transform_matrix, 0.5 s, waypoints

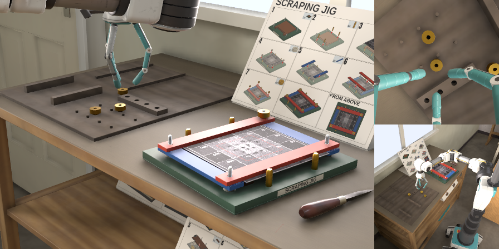R 580 -120 87, 0 -1 -100, 99 15 0, 43, tips 0 -28 200, 24 14 199, -24 14 200. Base. Camera -529 -984 508, 79 49 -36, 52 -85 0
matrix: -0.147 0.989 -0.004 0.580 0.989 0.147 -0.007 -0.120 -0.007 -0.005 -1.000 0.087; gripper: 0.043; thumb: 0.000 -0.028 0.200; index: 0.024 0.014 0.199; middle: -0.024 0.014 0.200
base: 0.000 0.000 0.000

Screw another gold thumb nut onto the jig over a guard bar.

matrix: -0.292 0.956 0.000 0.572 0.956 0.292 0.007 -0.110 0.007 0.002 -1.000 0.024; gripper: 0.042; thumb: 0.000 -0.027 0.200
